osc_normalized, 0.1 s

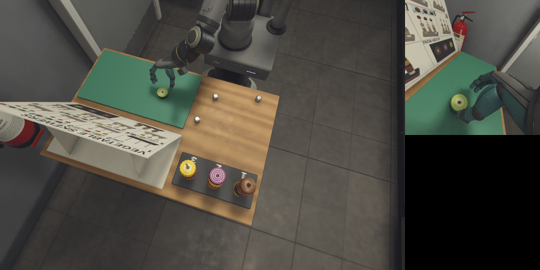R 416 -176 63, 39 -5 -92, -13 -99 0, 53, tips 12 7 105, 18 73 105, 3 73 105. Base. Camera 771 81 690, -33 -10 -94, -32 95 1

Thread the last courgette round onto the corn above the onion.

[0.021, -0.002, -0.050, 0.000, 0.000, 0.000, -0.30, 0.000, 0.007, 0.000, 0.000, -0.010, 0.000, 0.000, -0.011, 0.001, 0.000, 0.000, 0.000]
